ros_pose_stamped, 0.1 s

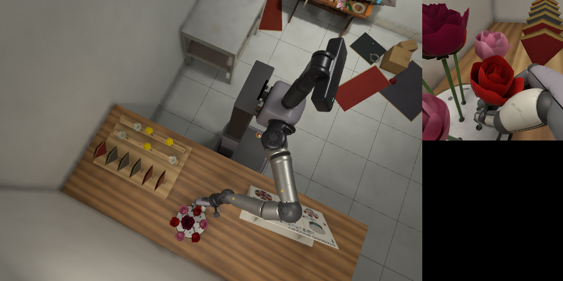R -101 -583 171, 0 -78 -63, -99 7 -9, 4, tips 12 30 105, 18 45 106, 3 49 104, -11 43 102. Base. Camera -76 -491 1427, -9 21 -97, 90 44 1
pose: {position: {x: -0.1013, y: -0.5835, z: 0.1712}, orientation: {x: 0.604, y: -0.672, z: 0.321, w: 0.285}}
gripper: {position: 0.0042}
thumb: {thumb_x: 0.0121, thumb_y: 0.0305, thumb_z: 0.1051}
index: {index_x: 0.0178, index_y: 0.0455, index_z: 0.1064}
middle: {middle_x: 0.0035, middle_y: 0.0490, middle_z: 0.1043}
ring: {ring_x: -0.0108, ring_y: 0.0432, ring_z: 0.1025}
base: {forward: 0.0000, left: 0.0000, turn_left: 0.000}

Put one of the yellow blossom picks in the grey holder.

pose: {position: {x: -0.1016, y: -0.5603, z: 0.1869}, orientation: {x: 0.604, y: -0.672, z: 0.321, w: 0.285}}
gripper: {position: 0.0228}
thumb: {thumb_x: 0.0122, thumb_y: 0.0221, thumb_z: 0.1050}
index: {index_x: 0.0179, index_y: 0.0578, index_z: 0.1068}
middle: {middle_x: 0.0035, middle_y: 0.0569, middle_z: 0.1051}
ring: {ring_x: -0.0108, ring_y: 0.0572, ring_z: 0.1025}
base: {forward: -0.0001, left: 0.0000, turn_left: 0.000}
